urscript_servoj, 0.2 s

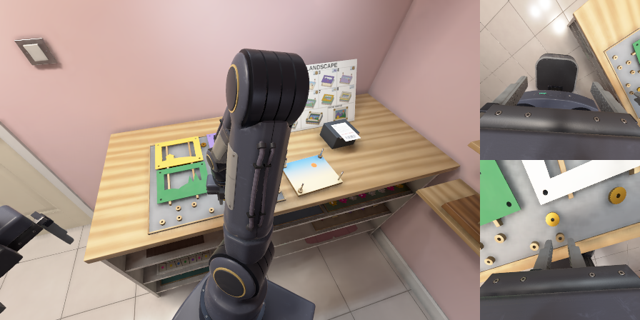R joints 3 4 -47 133 -20 30 31, 215 -402 52, -1 1 -100, -90 -44 0, 25. L joints -47 25 -5 86 -13 83 45, 378 -12 291, 0 0 -100, 0 -100 0, 110. Torso joints 479. Base. Head -64 48. Camera 6 -73 692, 29 -61 -74, -90 -43 0
servoj([0.0470, 0.0735, -0.8218, 2.3282, -0.3457, 0.5281, 0.5338]) # right
rq_move(196) # right
servoj([-0.8174, 0.4370, -0.0873, 1.5009, -0.2227, 1.4478, 0.7885]) # left
rq_move(0) # left
set_torso([0.479])
set_base([0.000, 0.000, 0.0000])
set_head([-1.1255, 0.8333])

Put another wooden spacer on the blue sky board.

servoj([0.0588, 0.0872, -0.8226, 2.3313, -0.3244, 0.5085, 0.5089]) # right
set_base([0.000, 0.000, 0.0001])
set_head([-1.1230, 0.8340])
